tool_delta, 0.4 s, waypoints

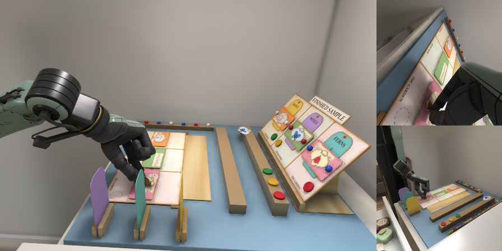R -94 330 504, 50 85 -15, 22 4 97, 0, tips 20 41 148, 23 56 149, 8 54 76, -14 52 67. Camera 378, 1 37 93, 100 -4 0

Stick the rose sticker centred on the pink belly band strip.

R507501508500500500500t502506498i501495498m500500500r500500501
